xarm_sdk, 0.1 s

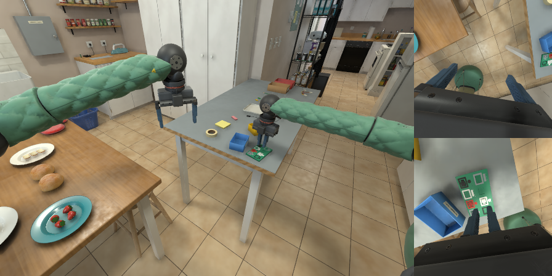R 750 -506 75, 1 0 -100, -90 -45 0, 18. L 722 -102 280, 0 0 -100, 0 -100 0, 110. Camera 148 -32 590, 79 -25 -56, -30 -95 0
right.set_servo_cartesian([749.5, -506.2, 74.5, -179.8, -0.3, -63.5])
right.set_gripper_position(140)
left.set_servo_cartesian([721.7, -101.6, 279.6, -179.9, 0.1, 0.0])
left.set_gripper_position(850)

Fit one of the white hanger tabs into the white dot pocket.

right.set_servo_cartesian([752.2, -494.1, 113.6, -180.0, -0.1, -63.5])
right.set_gripper_position(449)
left.set_servo_cartesian([721.8, -101.6, 279.6, -179.9, 0.0, 0.0])
